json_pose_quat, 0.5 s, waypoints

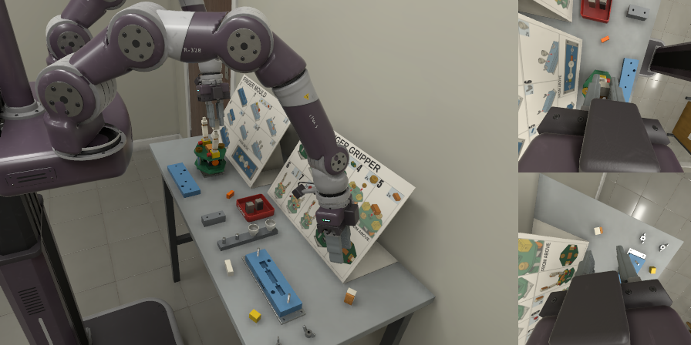R 512 -451 160, 16 -26 -95, -83 -56 1, 43. L 435 127 224, 0 -31 -95, -100 0 0, 19. Base. Camera 73 -864 715, 40 74 -54, 90 -44 6
{"right": {"position": [0.512, -0.451, 0.160], "rotation": [0.076, 0.872, -0.465, 0.132], "gripper": 0.043}, "left": {"position": [0.435, 0.127, 0.224], "rotation": [0.110, 0.700, -0.698, 0.109], "gripper": 0.019}, "base": [0.000, 0.000, 0.000]}

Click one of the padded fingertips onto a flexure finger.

{"left": {"position": [0.435, 0.127, 0.210], "rotation": [0.110, 0.700, -0.697, 0.109], "gripper": 0.000}}
